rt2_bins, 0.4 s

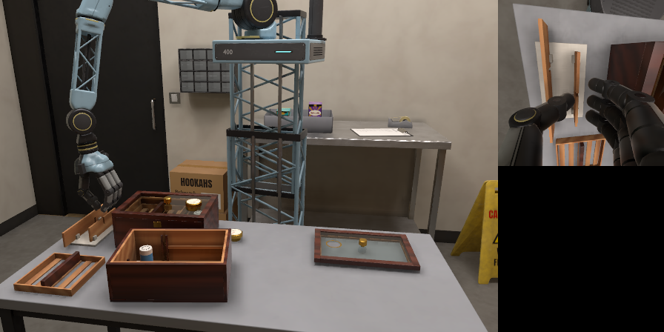R 538 -366 904, -2 15 -99, -18 97 15, 19, tips 0 -22 176, 30 20 178, 0 20 178, -30 20 178. Base. Camera 1521 530 1394, -90 -34 -28, -35 94 0

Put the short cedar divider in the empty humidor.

0 128 128 118 128 128 128 223 128 128 128 128 128 128 128 128 128 128 128 128 128 128 128
